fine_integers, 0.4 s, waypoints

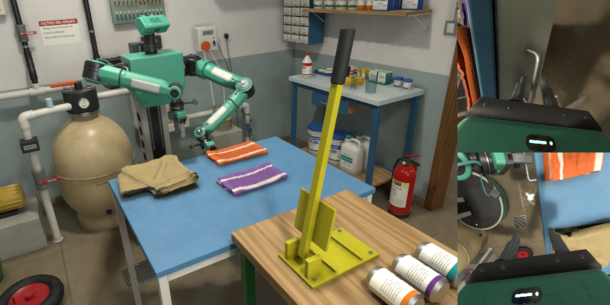R 606 -83 956, 0 0 -100, 100 0 0, 62. L 610 102 732, 82 0 -57, -57 2 -82, 32. Base. Camera 2196 -672 1586, -80 43 -41, 49 87 -5
60555,-8301,95598,-22254,-22147,-32,6232,60961,10246,73151,-16177,16526,-8575,3211,0,0,0

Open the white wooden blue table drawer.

60540,-8290,95610,-22255,-22146,-29,6232,60986,10230,73184,-16173,16527,-8586,1611,0,0,0
